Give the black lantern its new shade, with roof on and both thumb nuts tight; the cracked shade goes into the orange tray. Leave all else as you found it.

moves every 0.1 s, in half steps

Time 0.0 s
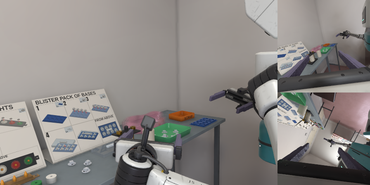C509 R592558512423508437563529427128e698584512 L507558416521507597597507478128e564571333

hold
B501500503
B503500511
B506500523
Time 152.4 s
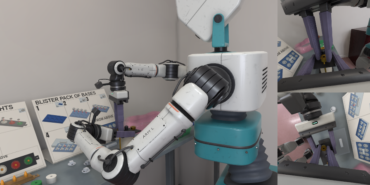C509 R474579498500600500462500593024e537520539 L482585507565526571574500433072e483575399

R500514500
R500512500500508500500
R500514500500546500500
R500514500499586498500
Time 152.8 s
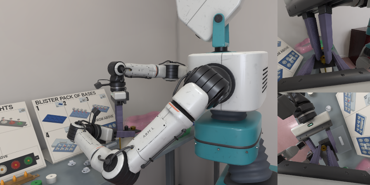C509 R474580497499600500484500599024e537521539 L482585507565526571574500433072e483575399

R502514499499606498500
R503514501499610498500
R503514501499610498500
R503514501499612498500
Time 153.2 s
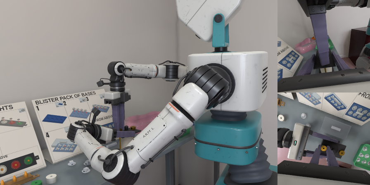C509 R474580497499600500552501585024e537521539 L482585507565526571574500433072e483575399

R503514501499612498500
R503514501499612498500
R504514500499612498500
R504514500499610498500
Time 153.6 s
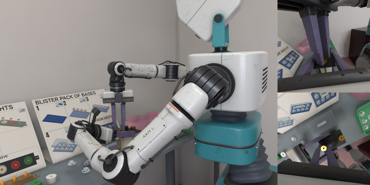C509 R474580498499600501598501519024e537521539 L482585507565526571574500433072e483575399

R504514500499610498500e502520499
R503514501499612498500e499520498
R503514501499612498500e499514498
R503514501499610498500e500508500
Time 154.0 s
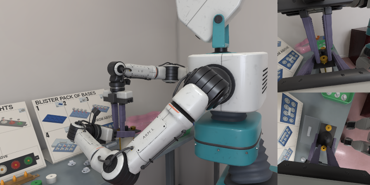C509 R474580498499600501574501433024e536523538 L482585507565526571574500433072e483575399

R503514501499610498500
R503514501499612498500
R503514501499612498500
R503514501499612498500
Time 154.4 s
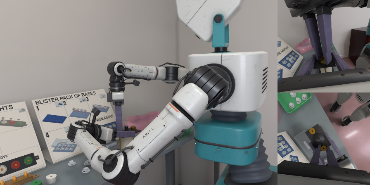C509 R474580498499600501512501401024e536523538 L482585507565526571574500433072e483575399

R502514499499612498500
R503504496498610501500
R503502496500610500500
R503502496499610498500
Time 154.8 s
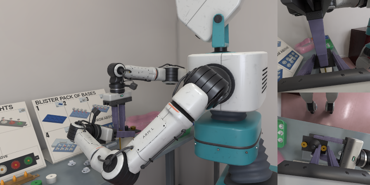C509 R474581498500600501428500431024e537525538 L482585507565526571574500433072e483575399

R503502496497610499500
R503502496500610500500
R503502496500612500500
R503502496498612501500e499516498
